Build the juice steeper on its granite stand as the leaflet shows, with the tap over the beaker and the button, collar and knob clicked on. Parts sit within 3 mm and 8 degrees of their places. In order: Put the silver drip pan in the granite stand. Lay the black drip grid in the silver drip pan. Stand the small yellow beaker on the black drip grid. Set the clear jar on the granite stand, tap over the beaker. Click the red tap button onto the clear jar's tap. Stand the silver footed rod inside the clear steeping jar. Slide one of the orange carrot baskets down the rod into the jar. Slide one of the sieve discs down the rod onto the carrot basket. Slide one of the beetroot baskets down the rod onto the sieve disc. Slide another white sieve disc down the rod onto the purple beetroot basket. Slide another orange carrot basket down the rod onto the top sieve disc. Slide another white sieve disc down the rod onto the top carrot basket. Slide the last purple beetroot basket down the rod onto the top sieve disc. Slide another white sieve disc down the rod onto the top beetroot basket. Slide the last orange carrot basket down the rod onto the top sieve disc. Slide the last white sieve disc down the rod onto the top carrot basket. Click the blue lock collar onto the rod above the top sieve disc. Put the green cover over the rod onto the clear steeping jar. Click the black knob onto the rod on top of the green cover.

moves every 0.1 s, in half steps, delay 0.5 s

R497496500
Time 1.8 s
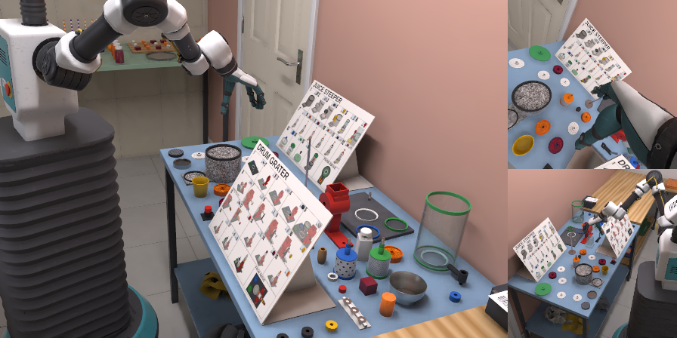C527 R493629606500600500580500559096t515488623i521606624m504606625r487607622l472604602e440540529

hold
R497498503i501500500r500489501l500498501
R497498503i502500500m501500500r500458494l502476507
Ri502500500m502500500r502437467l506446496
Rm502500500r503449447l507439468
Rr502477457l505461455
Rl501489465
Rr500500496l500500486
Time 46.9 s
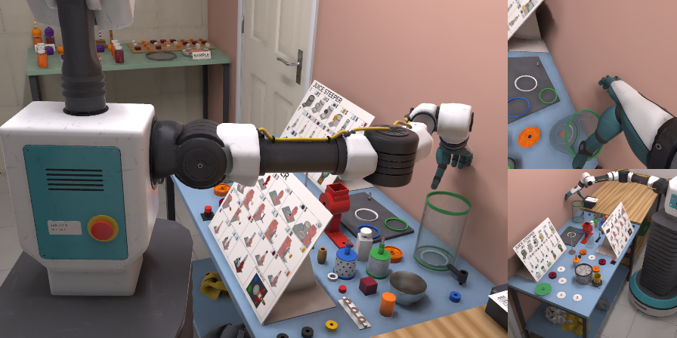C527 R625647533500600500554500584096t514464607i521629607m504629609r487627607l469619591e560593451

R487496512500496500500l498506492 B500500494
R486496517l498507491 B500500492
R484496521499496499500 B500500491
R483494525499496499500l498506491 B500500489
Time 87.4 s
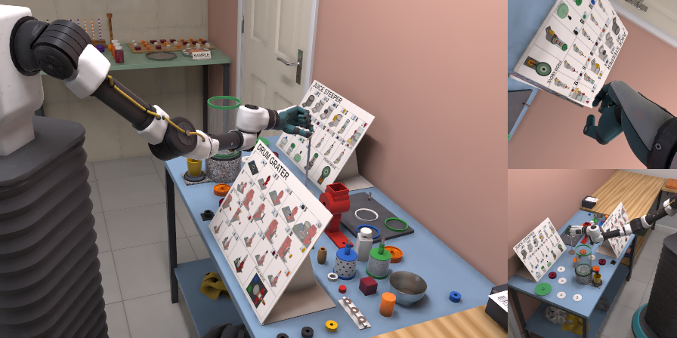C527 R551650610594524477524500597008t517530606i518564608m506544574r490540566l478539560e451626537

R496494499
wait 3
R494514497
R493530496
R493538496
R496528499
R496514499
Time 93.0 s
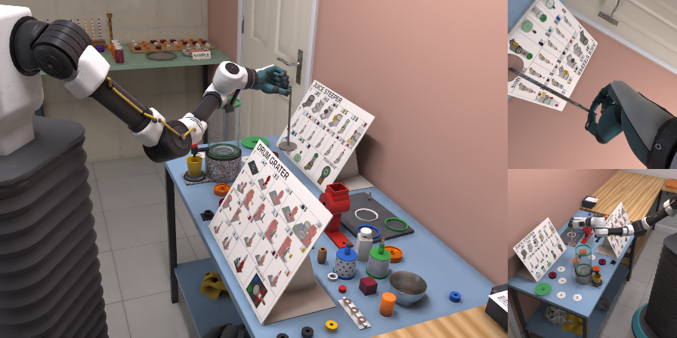C527 R532618621596524484516500599000t518537606i519552608m506545562r490543555l478542550e447629538

R426426533
R420432532501498499500
R417444530501496499500
R419458525500496500500
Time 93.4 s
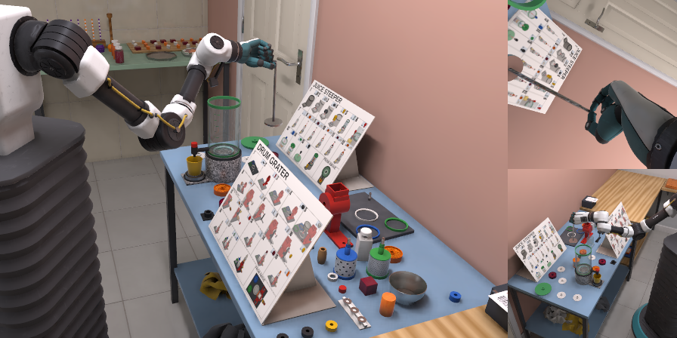C527 R519600628596524487513500599000t518537606i519552608m506545562r490543555l478542550e442627549

R423472521500496500500
R427486520
R440498516500498500500
R452504510500498500500
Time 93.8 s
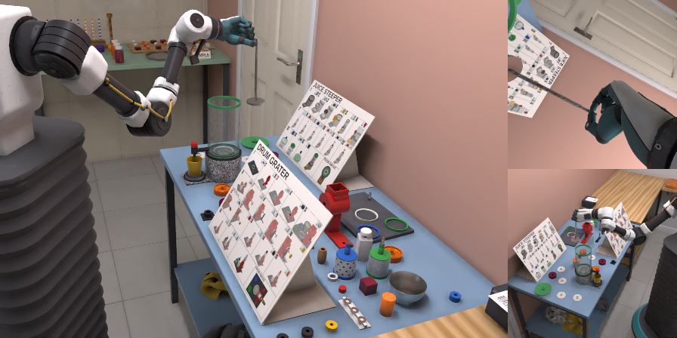C527 R504586635596524489511500599000t518537606i519552608m506545562r490543555l478542550e431624563

R466508505
R477508502
R484506501500498500500
R492504500
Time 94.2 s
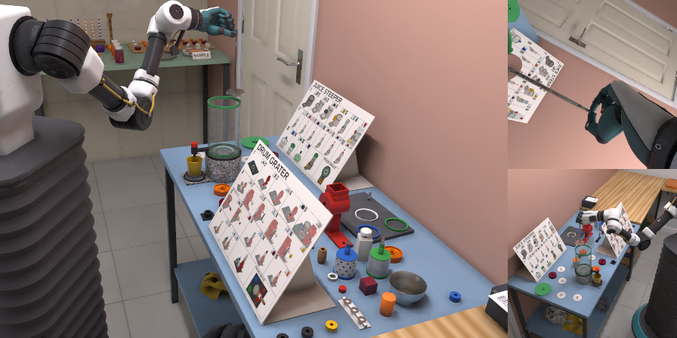C527 R488582640597524492509500600000t518537606i519552608m506545562r490543555l478542550e418623571

R493500498
hold
hold
hold
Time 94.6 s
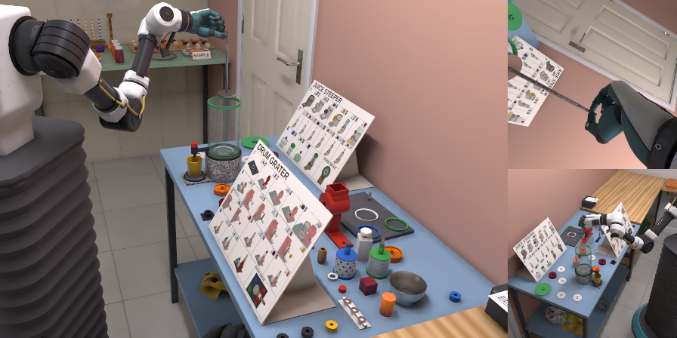C527 R482584642597524492508500600000t518537606i519552608m506545562r490543555l478542550e411624572

hold
hold
hold
R497496497
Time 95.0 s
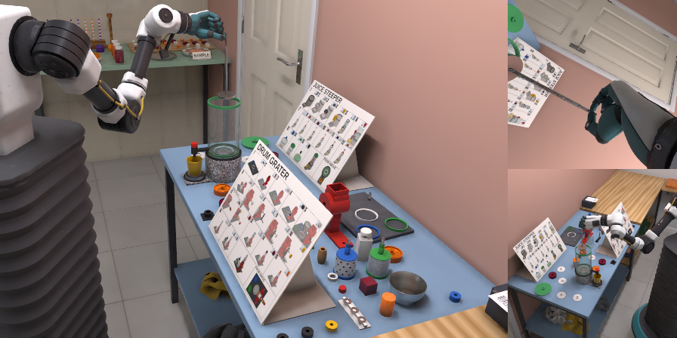C527 R482585642597524493507500600000t518537606i519552608m506545562r490543555l478542550e410625571

hold
hold
R497496500
hold
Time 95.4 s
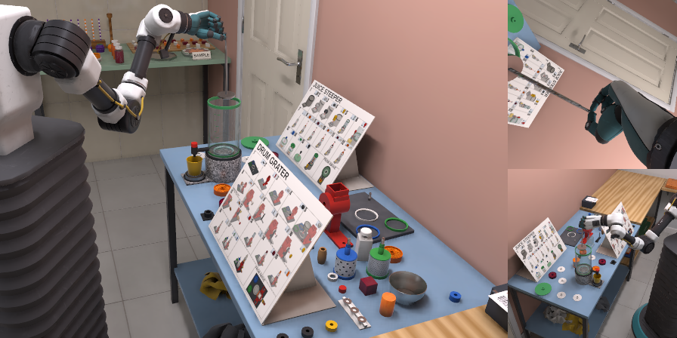C527 R482585642597524493507500600000t518537606i519552608m506545562r490543555l478542550e410625571

R496498499
R497502497
R496510499
R496520499
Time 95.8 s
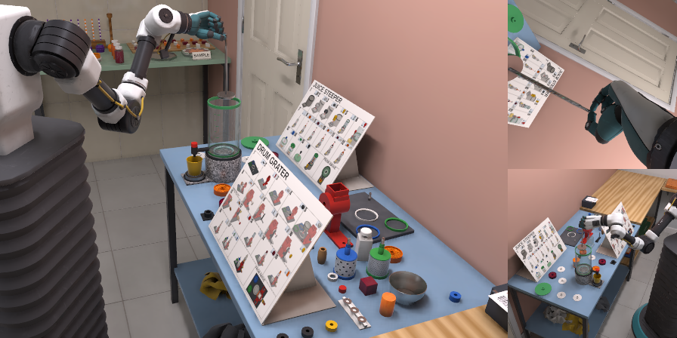C527 R482585642597524493507500600000t518537606i519552608m506545562r490543555l478542550e410625571

R496534499499500501500
R496548499
R497562497497500500500
R496574499497500500500
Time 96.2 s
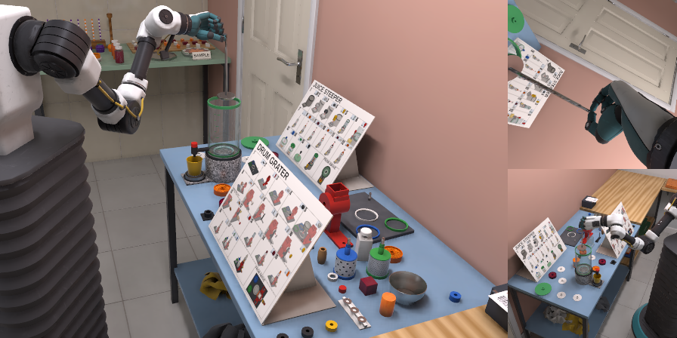C527 R482586642597524493507500600000t518537606i519552608m506545562r490543555l478542550e410625571

R496580499
R496580499499500501500
R497576497
R497568497
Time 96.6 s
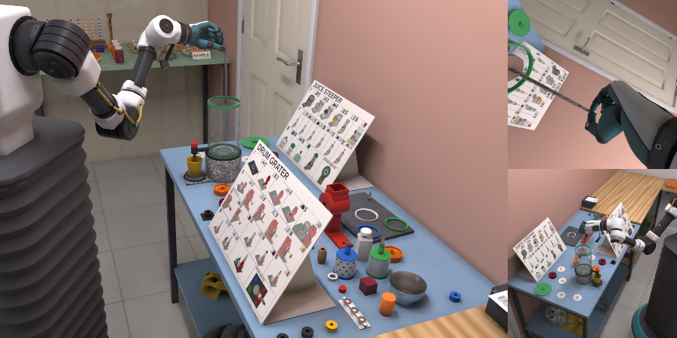C527 R482595642597525493507501600000t518537606i519552608m506545562r490543555l478542550e410628568

R496562499
R497552500
R497542500
R497532497
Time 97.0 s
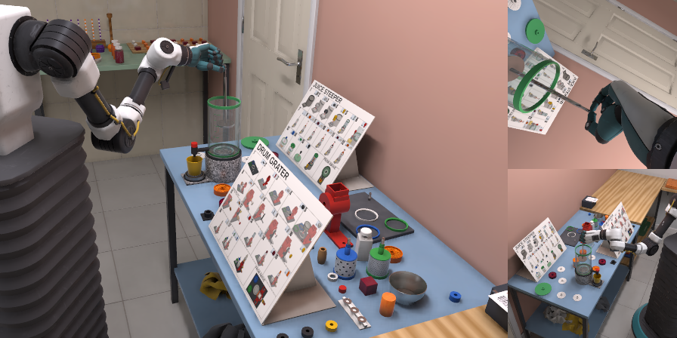C527 R481612642596525493507503600000t518537606i519552608m506545562r490543555l478542550e408635560

R497524497
R497516497
R497508500
R497502500
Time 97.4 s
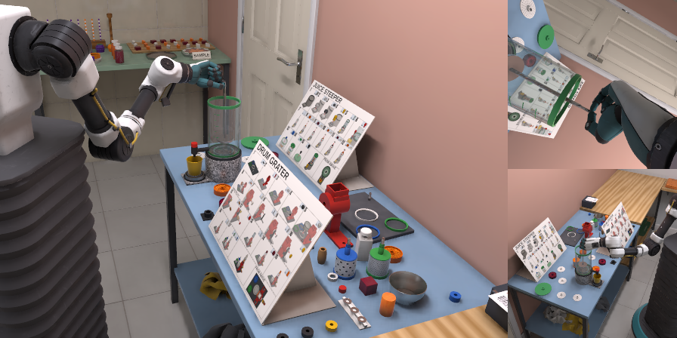C527 R481625642596525492507503600000t518537606i519552608m506545562r490543555l478542550e408638554

hold
hold
R496496496
R496498496
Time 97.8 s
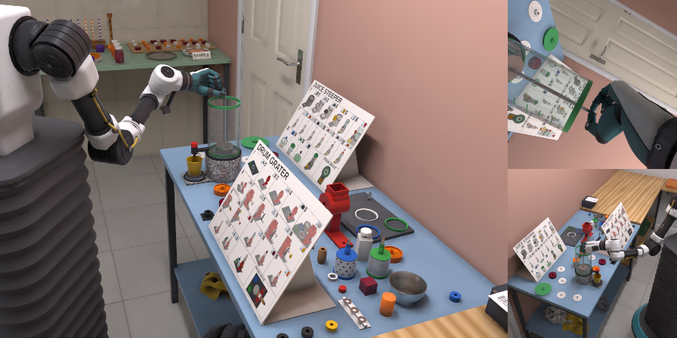C527 R481631642596525493507503600000t518537606i519552608m506545562r490543555l478542550e408640552

R494500497
R494500497
R494500497497500500500
R494500497
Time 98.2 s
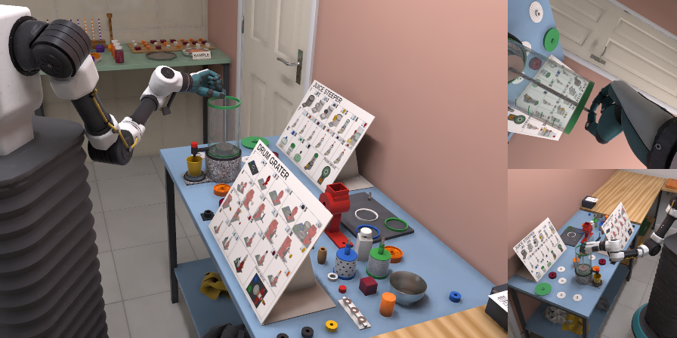C527 R481631642596525493507503600000t518537606i519552608m506545562r490543555l478542550e408640552

R496502499500500500500
R497506497
R497506497
R499504499
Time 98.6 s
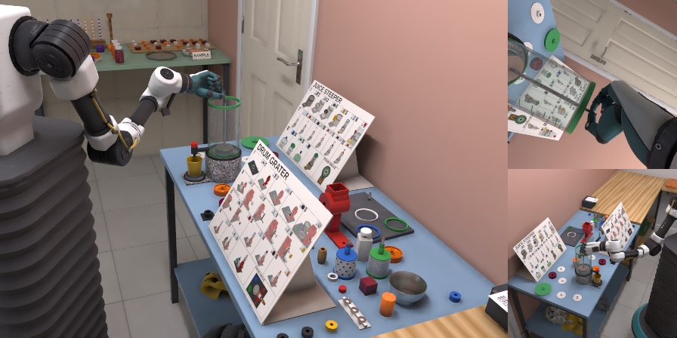C527 R481632641596525493507503600000t518537606i519552608m506545562r490543555l478542550e408640551

R497502500
R497502500
R496500499
hold
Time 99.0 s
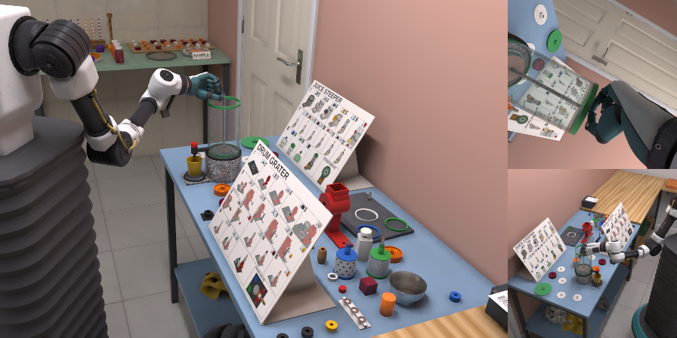C527 R481634641596525492507504600000t518537606i519552608m506545562r490543555l478542550e408640551

hold
hold
R499500499t500506497i501494496
R499502499t501500500i500499500
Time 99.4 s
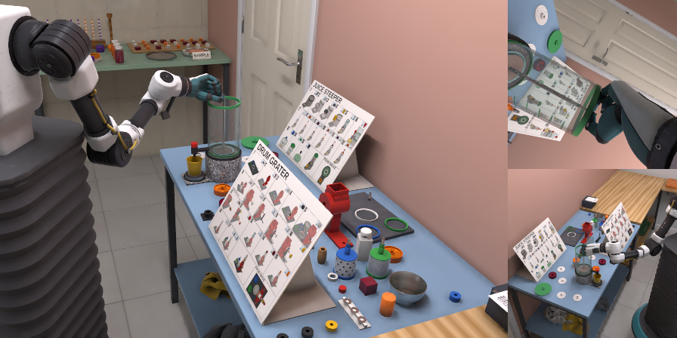C527 R481635642596525492507504600000t518537606i519552608m506545562r490543555l478542550e408640550

Rt500498500i500502500
Rt500495500i499504500
Rt500492500i499511500m500500502r500499502l500499501
Rt500496500i499511499m500499504r500496504l501498505
Rt500499500m500499506r500499505l500499504
Ri500501500m500500506r500499503l501498504
Rm500500506r500501505l501499504
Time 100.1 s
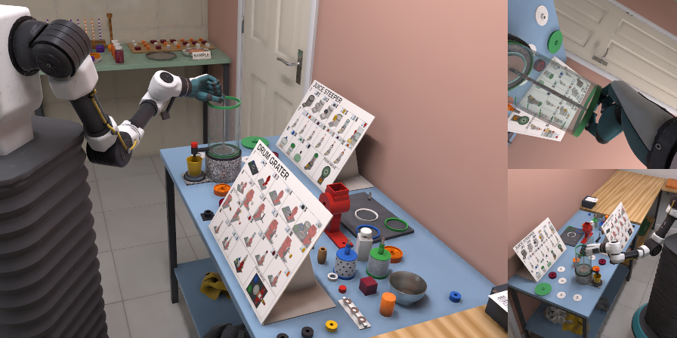C527 R481636641596526492507504600000t518536606i519553608m506545562r490543555l478542550e408640550

Rm500499505l501499504
Rm500499504
Rm500500502r500500502
R497488497m500500501l500500501
